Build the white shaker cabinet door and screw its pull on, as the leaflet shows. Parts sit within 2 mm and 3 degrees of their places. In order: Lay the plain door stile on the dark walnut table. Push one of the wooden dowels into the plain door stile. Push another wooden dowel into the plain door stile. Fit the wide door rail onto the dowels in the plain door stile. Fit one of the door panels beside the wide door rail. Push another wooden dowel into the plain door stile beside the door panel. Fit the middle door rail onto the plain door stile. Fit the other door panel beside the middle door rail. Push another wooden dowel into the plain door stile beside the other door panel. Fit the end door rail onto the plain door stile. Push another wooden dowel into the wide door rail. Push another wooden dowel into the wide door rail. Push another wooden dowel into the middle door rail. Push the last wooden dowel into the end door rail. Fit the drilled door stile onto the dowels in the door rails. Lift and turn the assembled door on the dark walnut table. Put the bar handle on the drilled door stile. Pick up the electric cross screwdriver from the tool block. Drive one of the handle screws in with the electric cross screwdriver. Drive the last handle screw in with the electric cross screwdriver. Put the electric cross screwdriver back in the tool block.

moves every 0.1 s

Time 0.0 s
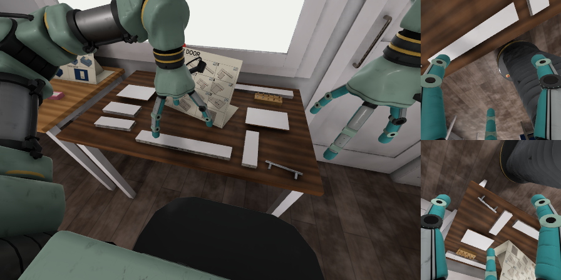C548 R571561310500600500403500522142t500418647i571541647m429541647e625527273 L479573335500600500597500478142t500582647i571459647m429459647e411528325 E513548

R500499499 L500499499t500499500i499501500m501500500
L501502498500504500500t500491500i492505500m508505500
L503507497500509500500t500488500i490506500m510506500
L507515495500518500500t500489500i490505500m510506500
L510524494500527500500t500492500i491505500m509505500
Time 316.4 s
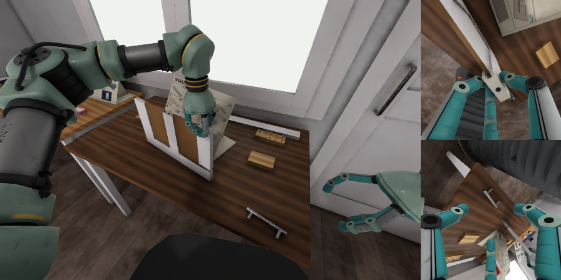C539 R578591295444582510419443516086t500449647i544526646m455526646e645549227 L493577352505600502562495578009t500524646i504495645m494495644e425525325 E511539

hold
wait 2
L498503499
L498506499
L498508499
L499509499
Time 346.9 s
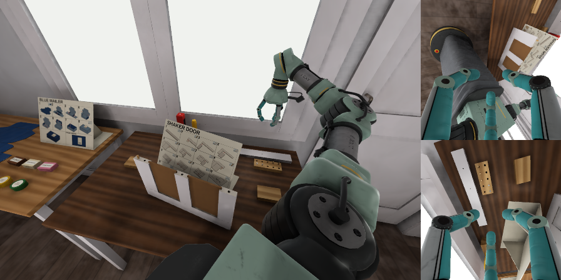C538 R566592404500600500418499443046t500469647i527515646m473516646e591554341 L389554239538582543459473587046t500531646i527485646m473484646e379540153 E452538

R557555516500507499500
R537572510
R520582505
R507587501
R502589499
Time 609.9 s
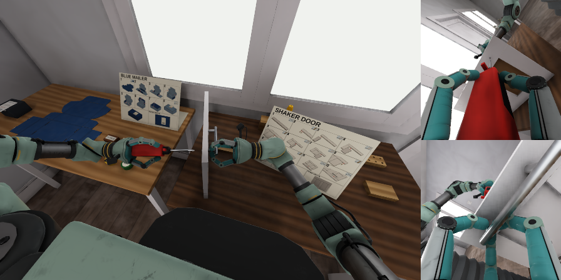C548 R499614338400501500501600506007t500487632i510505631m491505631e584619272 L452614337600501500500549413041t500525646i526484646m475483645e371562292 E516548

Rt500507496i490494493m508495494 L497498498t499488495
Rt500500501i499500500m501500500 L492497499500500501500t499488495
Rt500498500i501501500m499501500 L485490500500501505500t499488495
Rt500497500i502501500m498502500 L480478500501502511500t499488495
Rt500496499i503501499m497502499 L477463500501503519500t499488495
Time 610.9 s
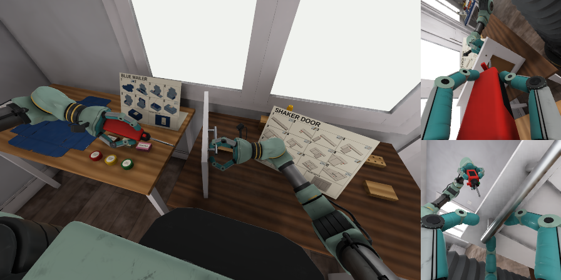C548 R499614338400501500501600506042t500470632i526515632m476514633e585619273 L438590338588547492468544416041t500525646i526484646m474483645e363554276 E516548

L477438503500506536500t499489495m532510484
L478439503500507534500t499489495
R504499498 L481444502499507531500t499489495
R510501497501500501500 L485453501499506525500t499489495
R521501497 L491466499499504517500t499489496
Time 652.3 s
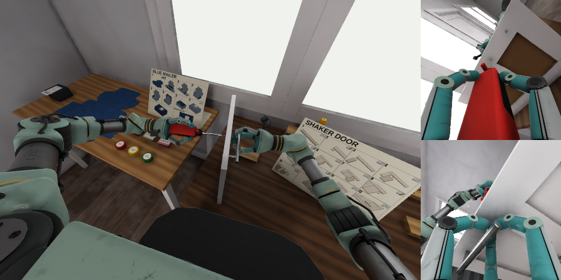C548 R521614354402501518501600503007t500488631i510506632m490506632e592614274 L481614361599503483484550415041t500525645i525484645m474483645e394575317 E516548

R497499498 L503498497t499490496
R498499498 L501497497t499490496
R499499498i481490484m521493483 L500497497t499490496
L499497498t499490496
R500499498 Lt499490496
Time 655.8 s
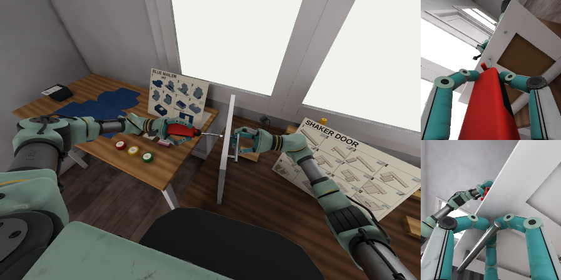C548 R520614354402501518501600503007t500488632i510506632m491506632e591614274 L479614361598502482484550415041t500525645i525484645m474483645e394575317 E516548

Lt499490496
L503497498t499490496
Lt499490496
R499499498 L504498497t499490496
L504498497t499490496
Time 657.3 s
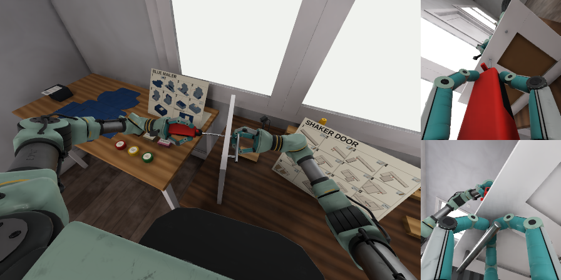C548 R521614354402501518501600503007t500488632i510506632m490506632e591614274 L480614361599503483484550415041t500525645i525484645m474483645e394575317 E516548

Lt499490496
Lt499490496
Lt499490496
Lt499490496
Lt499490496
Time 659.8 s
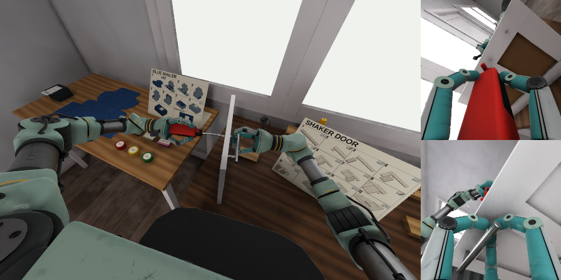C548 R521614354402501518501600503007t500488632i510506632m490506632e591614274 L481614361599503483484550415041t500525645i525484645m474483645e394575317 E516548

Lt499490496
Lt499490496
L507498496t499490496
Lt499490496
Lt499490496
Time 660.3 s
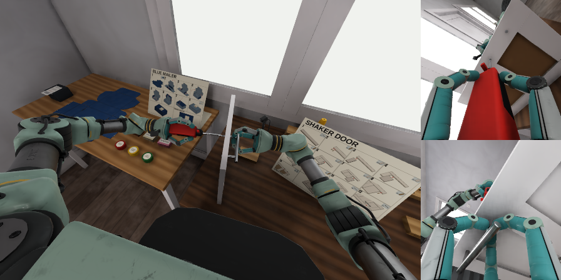C548 R521614354402501518501600503007t500488632i510506632m490506632e591614274 L481614361599503483484550415041t500525645i525484645m474483645e394575317 E516548

Lt499490496
Lt499490496
Lt499490496
Lt499490496
Lt499490496
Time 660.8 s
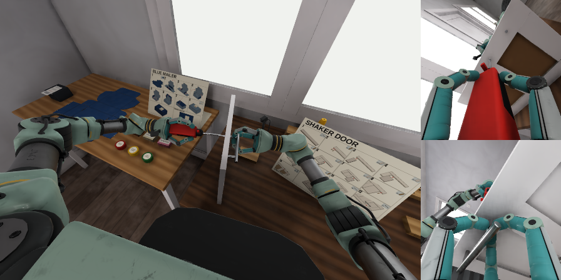C548 R521614354402501518501600503007t500488632i510506632m490506632e591614274 L481614361599503483484550415041t500525645i525484645m474483645e394575317 E516548

Lt499490496
Lt499490496
Lt499490496
Lt499490496
Lt499490496
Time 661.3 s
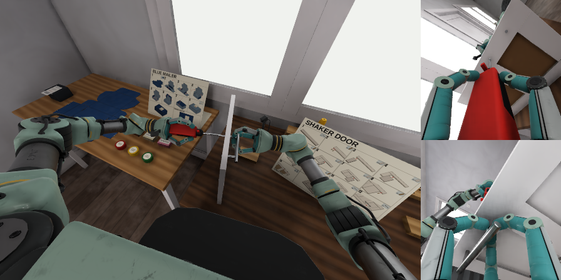C548 R521614354402501518501600503007t500488632i510506632m490506632e591614274 L481614361599503483484550415041t500525645i525484645m474483645e394575317 E516548

Lt498490496
Lt498490496
Lt498490496
Lt498490496
Lt498490496
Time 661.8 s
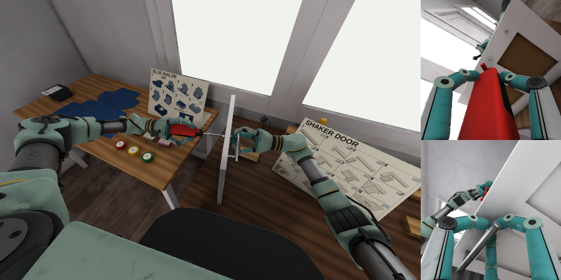C548 R521614354402501518501600503007t500488632i510506632m490506632e591614274 L481614361599503483484550415041t500525645i525484645m474483645e394575317 E516548

Lt498490496
L507497497t498490496
Lt498490496
Lt498490496
L507497496t498490496
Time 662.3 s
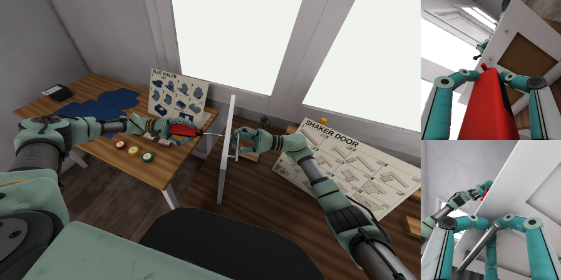C548 R521614354402501518501600503007t500488632i510506632m490506632e591614274 L481614361599503483484550415041t500525645i525484645m474483645e394575317 E516548

Lt498490496
Lt498490496m534508484
Lt498490496
Lt498490496
Lt498490496
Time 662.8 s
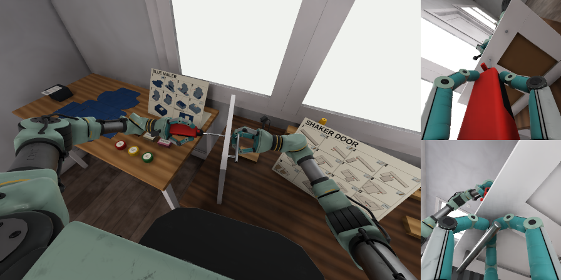C548 R521614354402501518501600503007t500488632i510506632m490506632e591614274 L481614361599503483484550415041t500525645i525484645m474483645e394575317 E516548

Lt498490496
Lt498490496
Lt498490496
Lt498490496
Lt498490496
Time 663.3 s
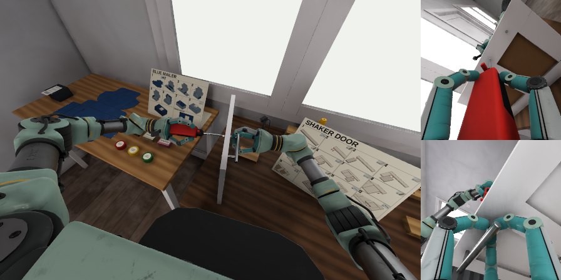C548 R521614354402501518501600503007t500488632i510506632m490506632e591614274 L481614361599503483484550415041t500525645i525484645m474483645e394575317 E516548

Lt498490496
Lt498490496
Lt498490496
Lt498490496
Lt498490496
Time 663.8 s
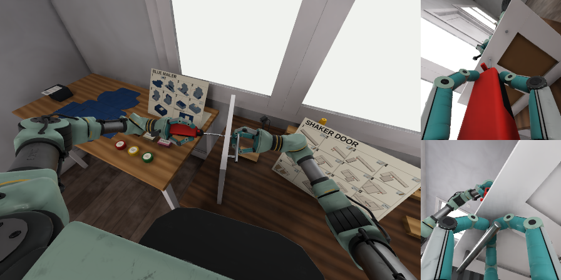C548 R521614354402501518501600503007t500488632i510506632m490506632e591614274 L481614361599503483484550415041t500525645i525484645m474483645e394575317 E516548

Lt498490496
Lt498490496
L507498496t498490496
Lt498490496
Lt498490496
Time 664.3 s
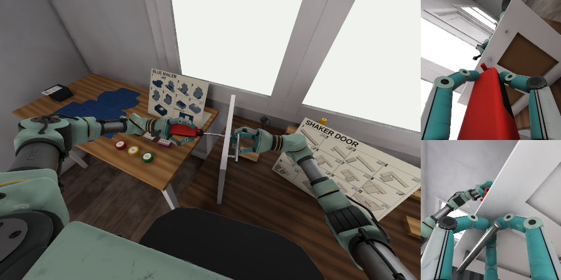C548 R521614354402501518501600503007t500488632i510506632m490506632e591614274 L481614361599503483484550415041t500525645i525484645m474483645e394575317 E516548

Lt498490496
Ri481491484m520492483 Lt498490496
Lt498490497i470511486
Lt498490497
Lt498490496
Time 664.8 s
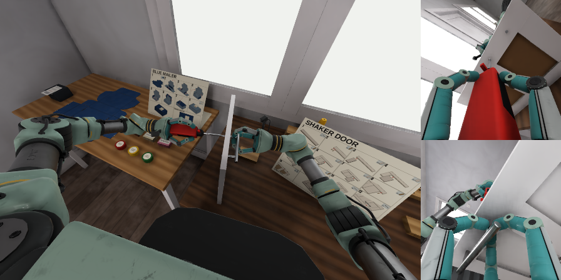C548 R521614354402501518501600503007t500488631i510506632m490506632e591614274 L482614360599503483484549414041t500525645i525483645m473484645e394575317 E516548

Lt498490496
Lt498490496
Lt498490496
Lt498490496
Lt498490496
Lt498490496
Lt498490496i471512486m535506484
Lt498490496
Lt498490496
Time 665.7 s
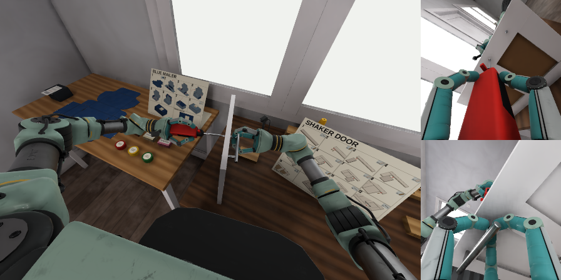C548 R521614354402501518501600503007t500488631i510506632m490506632e591614274 L482614360599503483484549414041t500525645i525483645m473484645e394575317 E516548

Lt498490496
Lt498489496
Lt498489496
Lt498489496
Lt498489496
Lt498489496
L507497496t498489496
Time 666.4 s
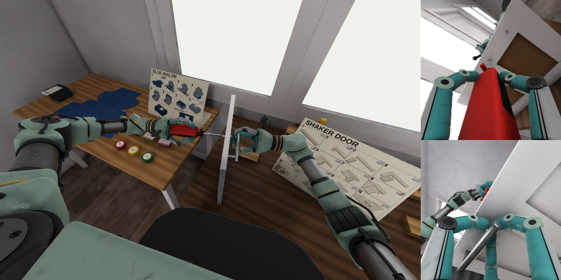C548 R521614354402501518501600503007t500488631i510506632m490506632e591614274 L482614360599503483484549414041t500524645i525483645m473484645e394575317 E516548

Lt498489496
Lt498489496
Lt498489496
Lt498489496
Lt498489496
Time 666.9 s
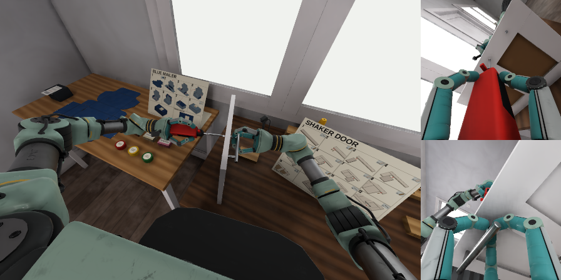C548 R521614354402501518501600503007t500488631i510506632m490506632e591614274 L482614360599503483484549414041t500524645i525483645m473484645e394575317 E516548

Lt498489496i471513486
Lt498489496
Lt498489495
Lt498489495
Lt498489495
Lt498489496
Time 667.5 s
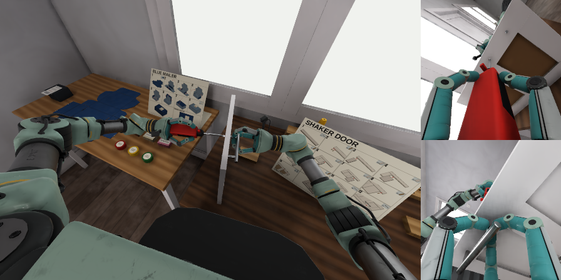C548 R521614354402501518501600503007t500488631i510506632m490506632e591614274 L482614360599503483484549414041t500524645i525483645m473484645e394575317 E516548

Lt498489496
Lt498489496
Lt498489496
R495498499 L506497497t498489496
R496498499 L503497497t498489496
R497498499 L500497497t498489496
R498498499 L498498497500500500500t498489496
R499498499 L496498498t498489495
R500498499 L495498498t498488495i471512486
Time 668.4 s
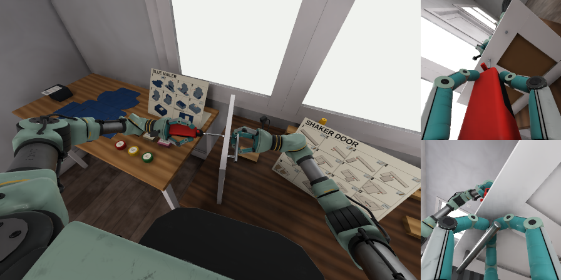C548 R520614354402501518501600503007t500488632i510506632m490506632e591614274 L481614360599502483484549414041t500525645i526485645m474483645e394575317 E516548

L492497499t498488495
Rt500510493i482492486m519492485 L489497500t498488495m534509483
Rt500507495i486495490m515494489 L487498501t498489495i469510486
L486498501t498489495m533509483
L487498501t498489496
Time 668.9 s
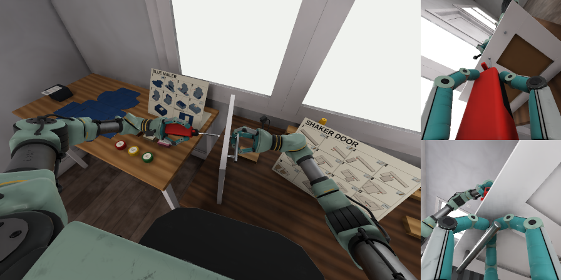C548 R520614354402501518501600503007t500488632i510506632m490506632e591614274 L476614361599502483484549414041t500525645i527485646m475482645e393574316 E516548

Lt498489495i468509485
Rt500509494i484493488m517493487 Lt499489495m533510483
Rt500510493i482492486m519492485 Lt499489496m532510484
Rt500511492i481491484m520491483 Lt499489496
Lt499489496
Rt500509494i484493488m517492487 L499498498t499489496
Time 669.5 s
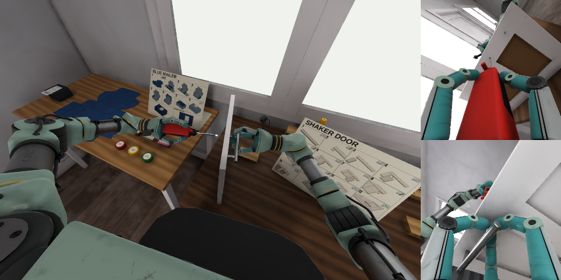C548 R520614354402501518501600503007t500488632i510506632m490506632e591614274 L474613361599502483484549414041t500525645i526485645m475483645e392574316 E516548

Rt500504498i493497496m507497496 L489496498501500502500t499489495i468508485
Rt500499500i501500500m499500500 L475492497502500505500t499489495
Rt500498500i502501500m498501500 L457482490505498513500t499489495
Rt500497500i503502500m498502500 L444472481509496522500t499489496m532510484
Rt500496500i503502500m498502500 L434463472513494530500t499489496
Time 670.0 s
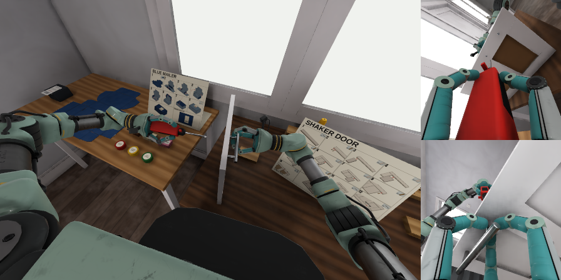C548 R520614354402501518501600503012t500486632i511507632m488507633e591614274 L463610359598513485480550416041t500525645i526484645m475483645e384567309 E516548

Rt500489500i510505500m490506499 L430459466515493534500t499489496
Rt500484501i515508500m483509499 L429458465516493535500t499489495
Rm487507500 L430458465516493535500t499489495
L430458466516493535500t499489495
L430459467516493535500t499489496
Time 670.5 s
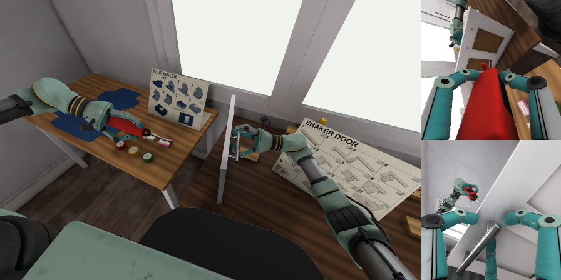C548 R521614355402500518501600504045t500469633i526515632m473516633e592614275 L436596347582557501463554424041t500525645i526484646m475483645e364553280 E516548

Rt500499500 L429460467516492536500t499489496
R501499498 L429460467516492536500t499489495m532510484
R506500497 L429459466516492536500t499489495
R514501496 L430459466516492535500t499489495m532511484e495501457
R529500494 L430459465516492535500t499489496e496499457
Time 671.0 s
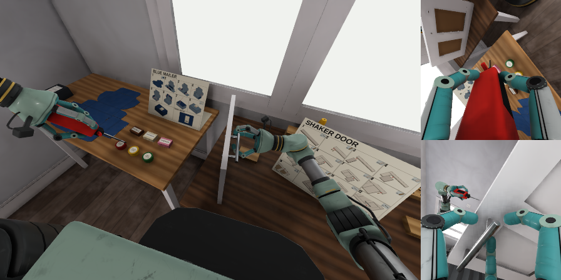C548 R523614354402501518501600504047t500468633i527516632m473516633e592614274 L404581334542587527445548432041t500525645i526484646m475483645e359554257 E516548

R542497489499500499500 L431460465516492535500t499489496e498496458
R554490475499501491500e541490476 L432461466516493535500t499489496
R560483458497501482500 L434462466516493534500t499488495
R564478444497501474500 L443467470513494530500t499488495
R564476436496501470500 L455473475511495524500t499488495
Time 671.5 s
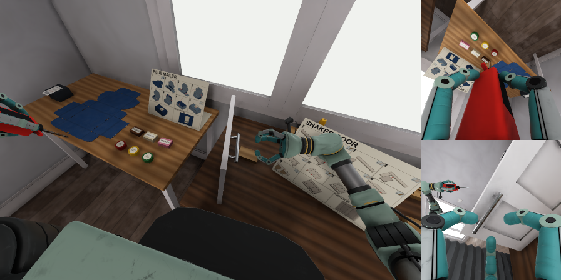C548 R544611342404519519520598501047t500468633i527516632m473516633e609609264 L377568322498588548433535434041t500525646i526484646m475483645e359552237 E516548

R564476433496501468500 L471482484506497515500t499488495
R563476433495501468500 L485489492503499508500t499488495m532511483
R563476434495501468500 Lt499488495
R562476434495501468500 Lt499488495
R562476434495501468500 Lt499488495m532511484
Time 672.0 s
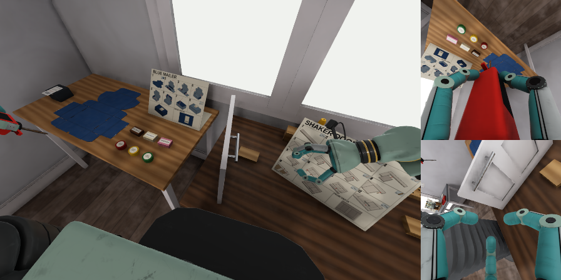C548 R569603317421559519559580495047t500468633i527516632m473516633e635588243 L371565320489585551431531434041t500525646i526484646m475483645e360551232 E516548

R560476436495501469500 L501498498t499488495
R552479444496501473500 Lt499488495
R542484455497500479500 Lt499488495
R527490471497500486500 Lt499488495
Lt499488495
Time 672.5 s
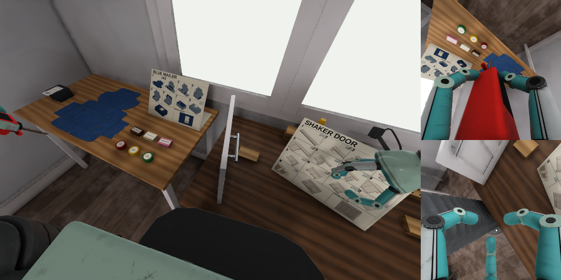C548 R587597299444581517581558491047t500468633i527516632m473516633e644568226 L371565320489585551431531435041t500525646i526484646m475483645e360551233 E516548

Lt499488495i467508485
Lt499488495
Lt499488495
Lt499488495i467509484
Lt499488495
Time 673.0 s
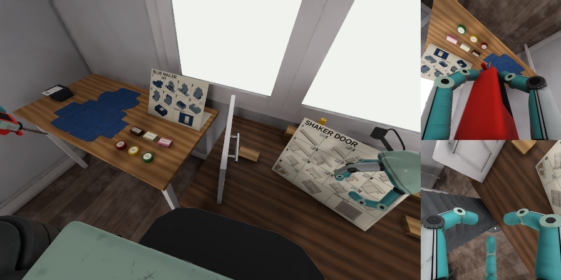C548 R588597298445582516582557490047t500468633i527516632m473516633e644567226 L371565320489585551431531434041t500525645i526484646m475483645e360551232 E516548

Lt499488495
Lt499488495 B500500496
Lt499488495 B499499488
Lt499488495 B499498477
Lt499488495 B499498467
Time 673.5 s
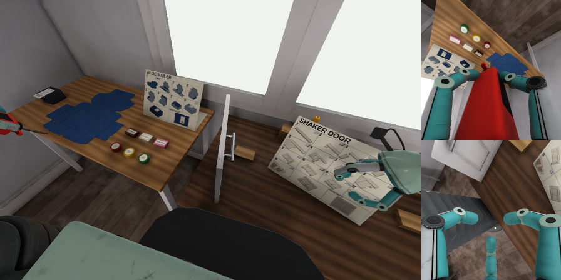C548 R588597298445582516582556490047t500468633i527516632m473516633e644567227 L371565320489585551431531435041t500525645i526484646m475483645e360551231 E516548

Lt499488495 B498497458
Lt499488495m531512484 B498496449
Lt499488495 B497496441
Lt499488495m532512484 B497496434
Lt499488495 B497495428
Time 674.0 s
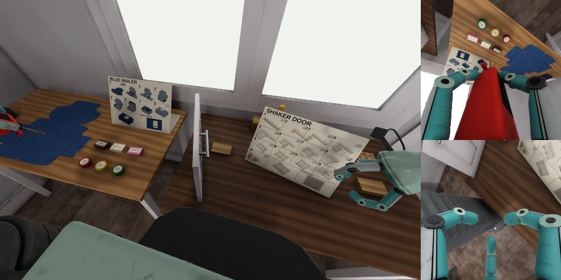C548 R588597298445582516582557490047t500468633i527516632m473516633e644567229 L371565320489585551431531435041t500525645i526484646m475483645e359551229 E516548

Lt499488495 B497494422
Lt499488495 B496494418
Lt499488495 B496494415
Lt499488495i466509483 B496494413
Lt499488495 B496494412
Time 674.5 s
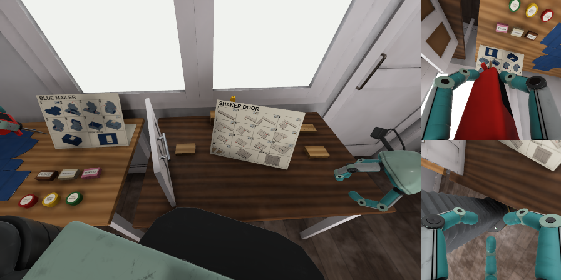C548 R588597298445582516582557490047t500468633i527516632m473516633e643567230 L371565320489585551431531434041t500525645i526484646m475483645e359551228 E516548

Lt499488495m531511484 B496494413
Lt499488495 B496494416
Lt499488495 B496494419
Lt499488495 B496495423
Lt499488495 B497495428
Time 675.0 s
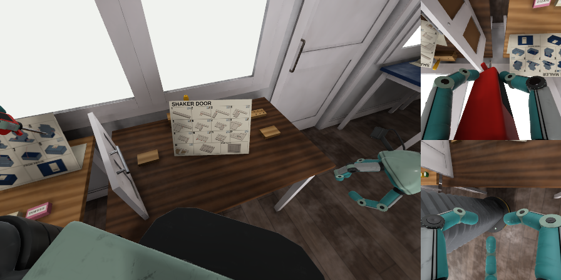C548 R588597298445582516582557490047t500468633i527516632m473516633e643567229 L371565320489585551431530434041t500525645i526484646m475483645e359551229 E516548

Lt499488495m531511485 B497496434
Lt499488495 B497496442
Lt499488495 B497497450
Lt499488495 B498497459
Lt499488495 B499498468
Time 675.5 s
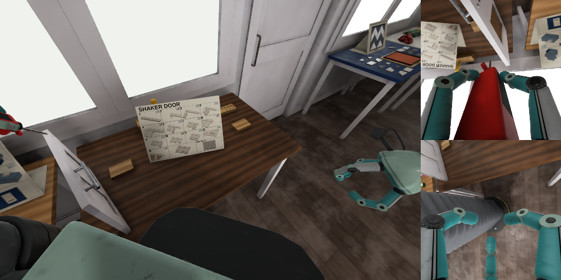C548 R588597299445582516582557490047t500468633i527516632m473516633e644567227 L371565320489585551431531434041t500525645i526484646m475483645e359551231 E516548

Lt499488495 B499498478
Lt499488495 B500499489
Lt499488495 B501500493
Lt499488495 B502503488
Lt499488495 B504507475
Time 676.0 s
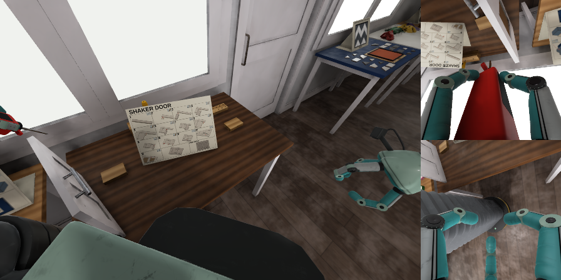C548 R588597299445582516582557490047t500468633i527516632m473516633e644567227 L371565320489585551431531435041t500525645i526484646m475483645e359551231 E516548

Lt499488495 B507510461
Lt499488495 B509513449
Lt499488495 B511515439
Lt499488495 B513517431
Lt499488495 B515518424
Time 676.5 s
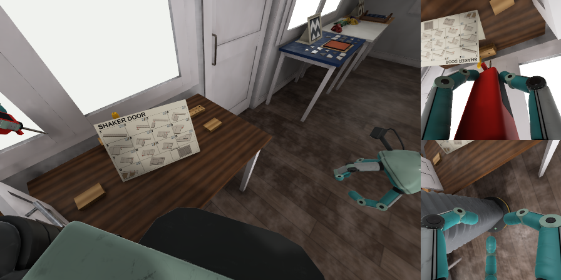C548 R588597299445582516582557490047t500468633i527516632m473516633e645567229 L371565320489585551431531435041t500525645i526484646m475483645e360551228 E516548

Lt499488495 B515519419
Lt499488495 B515519417
Lt499488495 B515519418
Lt499488495 B514519422
Lt499488495 B513518427
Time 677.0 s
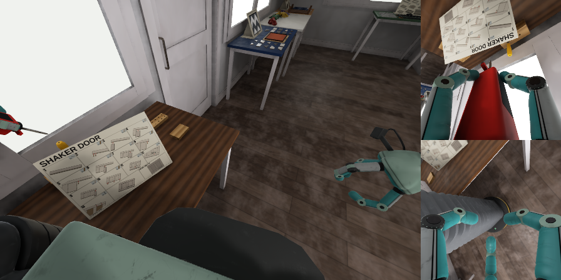C548 R588597298445582516582557490047t500468633i527516632m473516633e645567228 L371565320489585551431531434041t500525645i526484646m475483645e360551228 E516548

Lt499488495 B512516434
Lt499488495 B511513443
Lt499488495 B508511455
Lt499488495 B506508467
Lt499488495 B503505481
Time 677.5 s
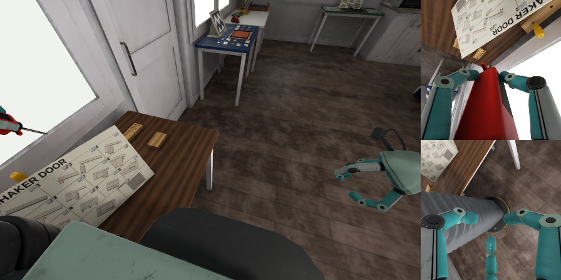C548 R588597298445582516582557490047t500468633i527516632m473516633e644567225 L371565320489585551431530434041t500525645i526484646m475483645e360551232 E516548

Lt499488495
Lt499488495
Lt499488495
Lt499488495
Lt499488495
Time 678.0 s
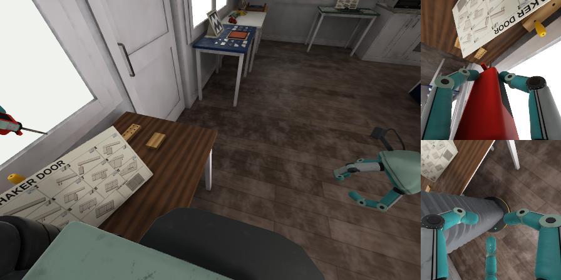C548 R588597299445582516582557490047t500468633i527516632m473516633e644567226 L371565320489585551431531435041t500525645i526484646m475483645e360551233 E516548

Lt499488495
Lt499488495
Lt499488495
Lt499488495
Lt499488495
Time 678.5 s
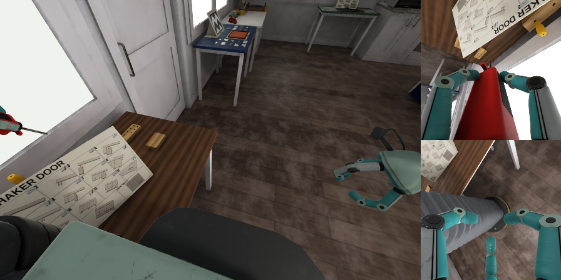C548 R588597298445582516582557490047t500468633i527516632m473516633e644567226 L371565320489585551431531435041t500525645i526484646m475483645e360551232 E516548

Lt499488495
Lt499488495
Lt499488495
L500498498t499488495
L495502495498498500500t499488495
L488509492496496499500t499488495
L476519487493493498500t499488495
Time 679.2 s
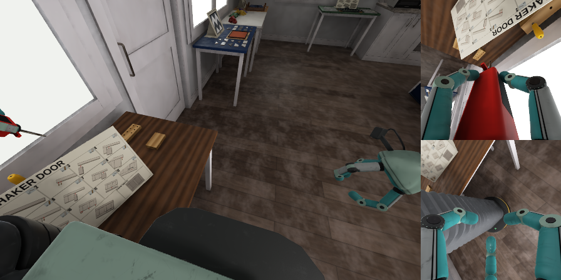C548 R588597298445582516582557490047t500468633i527516632m473516633e644567226 L369567319488586549433529432041t500525645i526484646m475483645e360550232 E516548

L466528482490490498500t499488495
L457535478487487498500t499488495i466510482
L453539475486485498500t499488495
L450541475485484498500t499488495
L450542475486484499500t499488495
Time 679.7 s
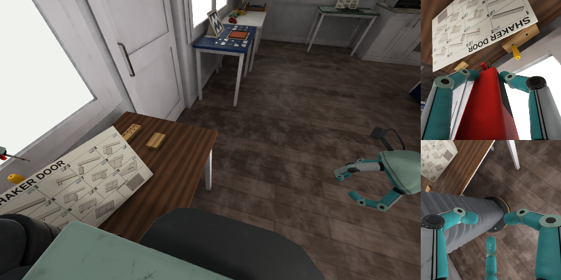C548 R588597299445582516582557490047t500468633i527516632m473516633e644567226 L352582311484594531447518417041t500525645i526484646m475483645e361549226 E516548

L450543476486485499500t499488495e500499500
L450544478487486499500t499488495e499502504
L450546481488488498500t499488495e497505511
L450547484489490497500t499488495e496506516
L450548487490492496500e495509521
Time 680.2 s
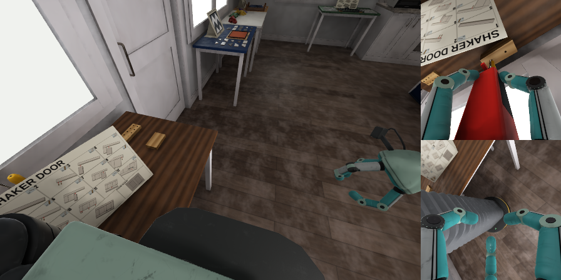C548 R588597299445582516582557490047t500468633i527516632m473516633e644567226 L332600303484598512462505407041t500525645i526484646m475483645e361550228 E516548

L451549490491493495500
L452550493492495493500
L454549496494497492500
L458544498496499492500m531511485
L465538499497499493500t499489495
